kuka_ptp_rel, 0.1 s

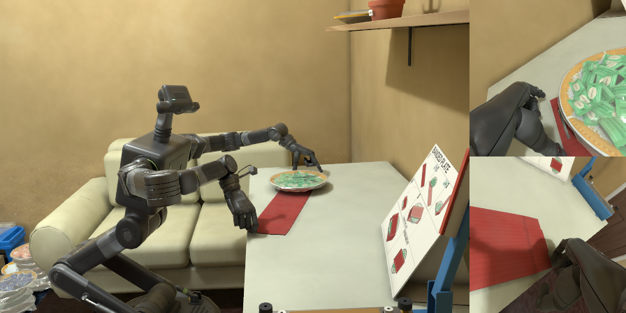R joints 122 50 -101 129 -114 105 -60, 482 -237 -3, 0 0 -100, 70 -71 0, 26, tips 16 19 107, 16 77 108, 6 43 74, -10 40 66, -22 39 60. L joints 76 71 -48 104 73 -56 32, 606 341 22, 17 -25 -95, -98 4 -18, 72, tips 13 13 122, 15 -105 124, 6 -44 74, -10 -40 67, -21 -39 59. Torso joints 108. Base. Camera 860 -1553 603, -28 93 -25, 96 27 -7

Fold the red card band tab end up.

R: PTP_REL {A1 0.86, A2 -0.15, A3 0.00, A4 -0.14, A5 0.74, A6 0.14, A7 -0.27}
R: GRIP(24.6)
L: GRIP(71.2)
